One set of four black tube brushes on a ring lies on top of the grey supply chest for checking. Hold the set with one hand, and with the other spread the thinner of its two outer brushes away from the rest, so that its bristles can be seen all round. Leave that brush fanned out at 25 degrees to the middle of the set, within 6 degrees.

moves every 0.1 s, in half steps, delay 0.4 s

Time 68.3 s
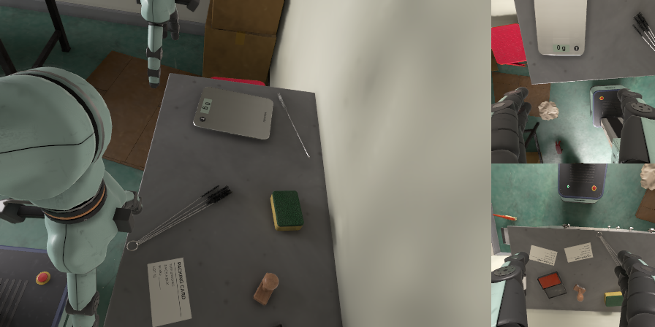C554 R467622290500600500505500600152t500408677i515590678m485590678e386552253 L466632421500600500495500400152t500592677i515409678m485409678e380552404

hold
R501502502500502500500t500504500i500497500m500497500 L502500495499502498500t500496500i500504500m500504500
R501504508500508500500t500507500i500493500m500493500 L504502490498504496500t500493500i500508500m500508500
R502510514500514500500t500510500i500490500m500490500 L507506482496508495500t500490500i500510500m500510500
R505516522499520498500t500510500i500490500m500490500 L511510474494510492500t500490500i500510500m500510500
R506524530499522498500t500509500i500490500m500490500 L516514465493512490500t500491500i500510500m500510500
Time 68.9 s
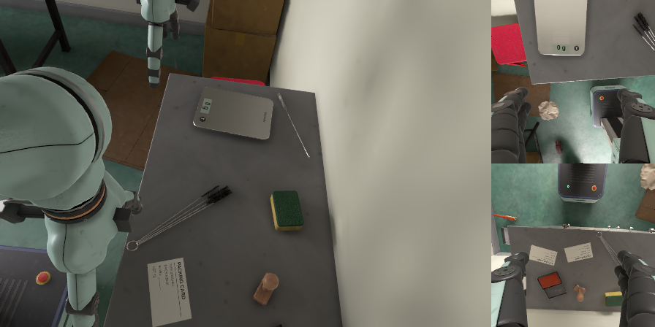C554 R467622290500600500506500600152t500409677i515589678m485589678e386552253 L467632420500600500494500400152t500591677i515410678m485410678e380552404

R507528536500524500500t500507500i500490500m500490500 L521516457493512490500t500492500i500510500m500510500
R508530536500524500500t500506499i500490499m500490499 L523518451493512490500t500494500i500511500m500511500
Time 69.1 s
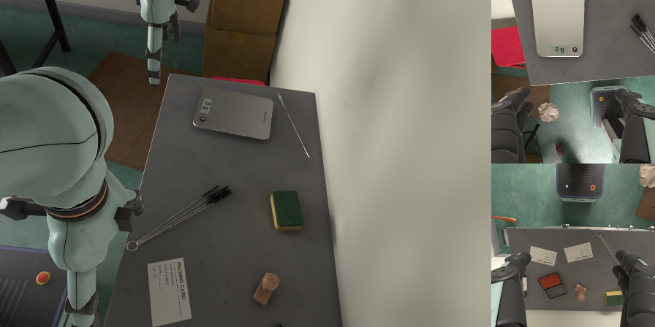C554 R467623292500600500511500599145t500415677i515583679m485583679e387552254 L467633418502600499492499400145t500585677i515417678m485417678e379552404

R510532535499524498500t500506499i500490499m500490499 L523520451493512488500t500494500i500511500m500511500
R507534536501524497500t500506500i500489500m500489500 L521522452491514489500t500494500i500511500m500511500
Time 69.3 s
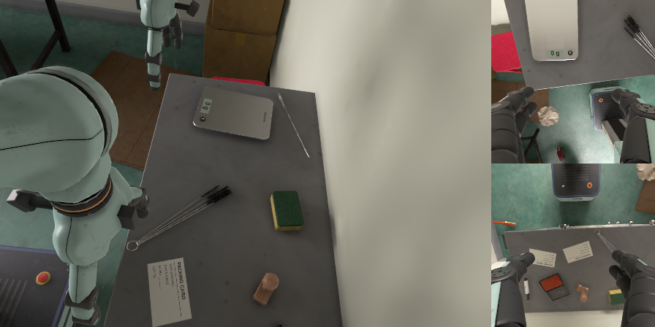C554 R468626295501600500519500598132t500422677i515577679m485577679e388553256 L469634415506600496487497401133t500579677i515424678m485424678e378552404

R507536536501524497500t500507500i500489500m500489500 L521522452491514489500t500493500i500511500m500511500
R508536534499524498500t500508500i500489500m500489500 L524524453493512490500t500492500i500511500m500511500
